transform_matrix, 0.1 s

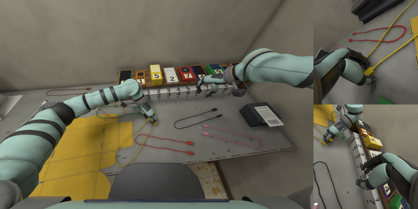R 437 -211 193, 0 0 -100, 70 71 0, 26, tips 13 20 105, 20 59 105, 5 58 105. L 405 42 12, 0 0 -100, 61 79 0, 30, tips 13 -18 105, 20 -61 105, 5 -61 105. Base. Head 0 48. Camera 121 -1 539, 59 0 -81, 0 -100 0
right matrix: -0.713 0.701 0.001 0.437 0.701 0.713 0.004 -0.211 0.002 0.003 -1.000 0.193; gripper: 0.026; thumb: 0.013 0.020 0.105; index: 0.020 0.059 0.105; middle: 0.005 0.058 0.105
left matrix: -0.794 0.607 0.000 0.405 0.607 0.794 0.002 0.042 0.001 0.002 -1.000 0.012; gripper: 0.030; thumb: 0.013 -0.018 0.105; index: 0.020 -0.061 0.105; middle: 0.005 -0.061 0.105
base: 0.000 0.000 0.000
head: -0.001 0.839

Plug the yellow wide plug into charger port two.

right matrix: -0.713 0.701 0.000 0.438 0.701 0.713 0.004 -0.212 0.002 0.003 -1.000 0.193; gripper: 0.025; middle: 0.005 0.059 0.105
left matrix: -0.794 0.608 -0.001 0.406 0.608 0.794 0.001 0.042 0.001 0.000 -1.000 0.011; gripper: 0.020; thumb: 0.013 -0.024 0.105; index: 0.020 -0.057 0.105; middle: 0.005 -0.056 0.105
